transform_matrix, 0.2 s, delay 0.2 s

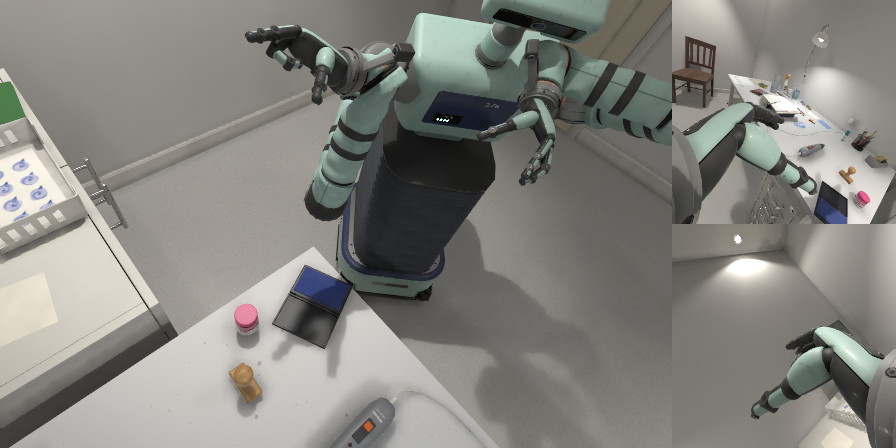R 498 -385 447, 94 -31 16, -35 -83 43, 61, tips 13 -11 103, 13 89 104, 5 37 62. L 445 -41 317, 51 -75 -42, -83 -55 -3, 81, tips 13 10 103, 18 -89 104, 3 -89 105. Camera 909 -334 719, -58 7 -81, -6 99 13
right matrix: -0.001 -0.346 0.938 0.498 0.462 -0.832 -0.306 -0.385 0.887 0.433 0.161 0.447; gripper: 0.061; thumb: 0.013 -0.011 0.103; index: 0.013 0.089 0.104; middle: 0.005 0.037 0.062
left matrix: 0.213 -0.834 0.510 0.445 -0.363 -0.552 -0.751 -0.041 0.907 -0.025 -0.420 0.317; gripper: 0.081; thumb: 0.013 0.010 0.103; index: 0.018 -0.089 0.104; middle: 0.003 -0.089 0.105

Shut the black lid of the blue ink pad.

right matrix: 0.021 0.237 0.971 0.610 0.671 -0.724 0.162 -0.272 0.741 0.648 -0.174 0.406; thumb: 0.013 -0.010 0.103; index: 0.014 0.089 0.104
left matrix: 0.212 -0.834 0.510 0.444 -0.362 -0.552 -0.751 -0.041 0.908 -0.026 -0.419 0.316
